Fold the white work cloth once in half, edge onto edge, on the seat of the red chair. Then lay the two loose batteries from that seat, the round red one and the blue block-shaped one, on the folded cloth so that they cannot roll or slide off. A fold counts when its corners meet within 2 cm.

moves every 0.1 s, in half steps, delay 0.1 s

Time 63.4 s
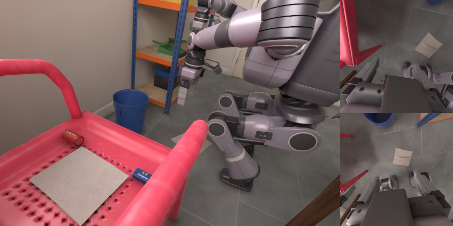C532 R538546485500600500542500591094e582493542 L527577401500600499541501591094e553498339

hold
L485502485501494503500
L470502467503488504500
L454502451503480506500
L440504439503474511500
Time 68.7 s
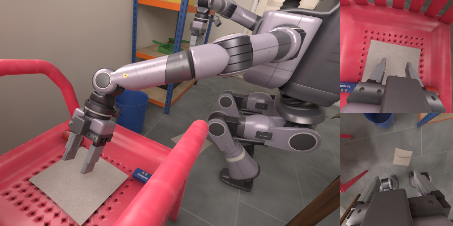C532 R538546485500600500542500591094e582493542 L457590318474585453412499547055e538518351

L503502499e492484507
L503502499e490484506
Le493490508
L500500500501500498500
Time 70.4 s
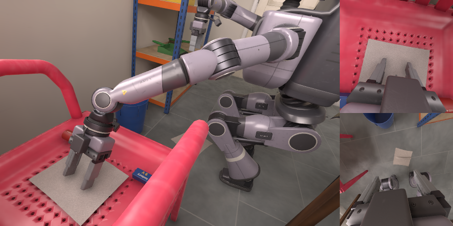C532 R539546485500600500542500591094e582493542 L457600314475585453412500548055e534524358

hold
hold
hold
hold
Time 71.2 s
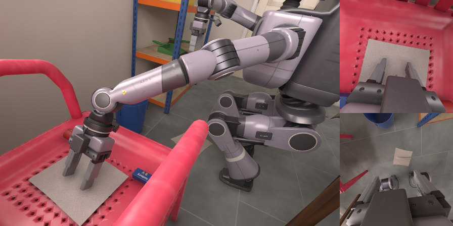C532 R539546485500600500542500591094e582493542 L457600314475584453412500548055e534524358

L507512516506500497500
L515512531514500492500
L518512538519500490500
L520512539519500490500
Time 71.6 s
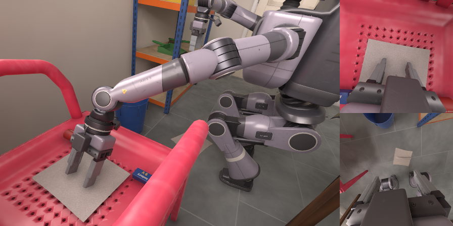C532 R539546485500600500542500591094e582493542 L459600318478588458412500547055e535522356

L520510539519500490500
L517510535517500491500
L512510520510500494500
hold
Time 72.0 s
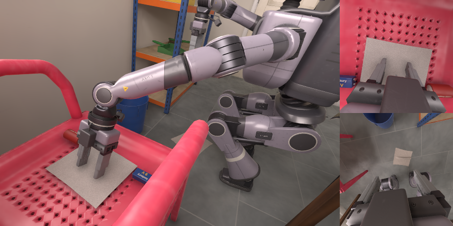C532 R539546485500600500542500591094e582493542 L462601324483593468412500547055e536521355

hold
L503508504
hold
L503508504503500499490
hold
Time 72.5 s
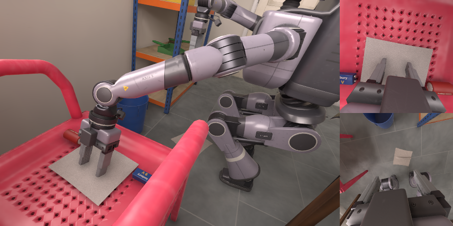C532 R539546485500600500542500591094e582493542 L462601325484594469412500547055e536521354

L502506501500500500490
hold
L502508501500500500490
L502506501502500501490
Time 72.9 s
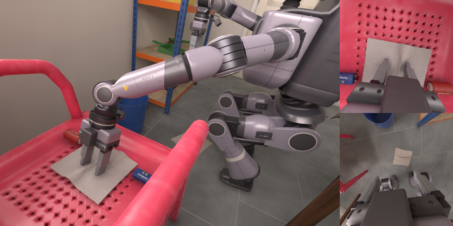C532 R539546485500600500542500591094e582493542 L463601325484594469412500547045e536521354

L502506501502500501490
hold
hold
L499506502500500500490
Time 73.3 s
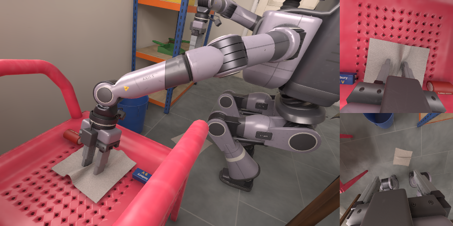C532 R539546485500600500542500591094e582493542 L463601325483594469412500547035e536520354

L499506502500500500490
L502506501500500500490
L502506501
L502506501501500498490
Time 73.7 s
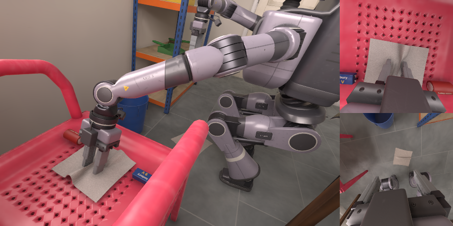C532 R539546485500600500542500591094e582493542 L463601325483594469412500547025e536520354

L500506500501500498490
L500506500502500501490
L502506501500500500490
L502506501500500500492
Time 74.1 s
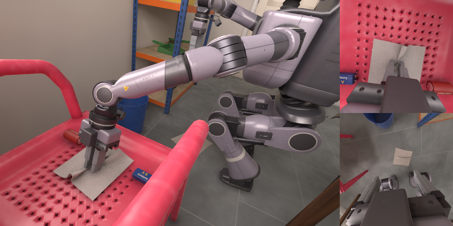C532 R539546485500600500542500591094e582493542 L463601325484594469412500547015e536521354

L502506501500500500492
L502506501500500500492
hold
L502506501501500498493
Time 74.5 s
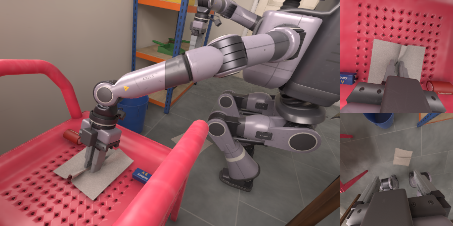C532 R539546485500600500542500591094e582493542 L463601325483594469412500547005e536520354

hold
hold
L502506501500500500508
L502508501500500500522
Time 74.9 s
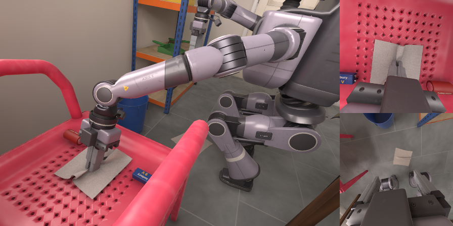C532 R539546485500600500542500591094e582493542 L463601325484594469412500547005e536520354

L502506501
L502506501501500498524
hold
L503508499500500500514
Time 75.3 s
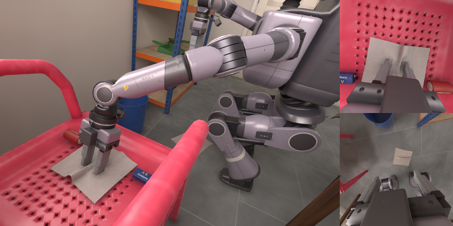C532 R539546485500600500542500591094e582493542 L462601325484594469412500547040e536521354

L503506499
L503506499500500500513
hold
L501508498
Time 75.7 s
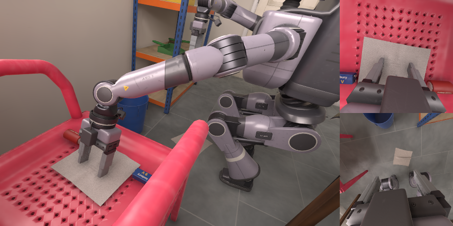C532 R539546485500600500542500591094e582493542 L462601325483594469412500548066e536520354

hold
hold
L501490498500500500497
L501472498500500500490
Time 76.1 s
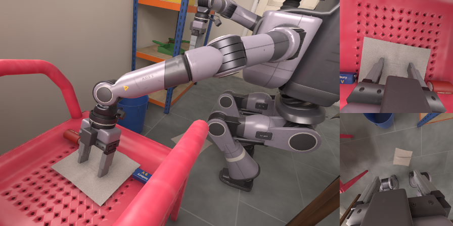C532 R538546485500600500542500591094e582493542 L463600325484594469412501548067e536520354

L501460498502500501488
L500464500
L500480500500500500500
hold
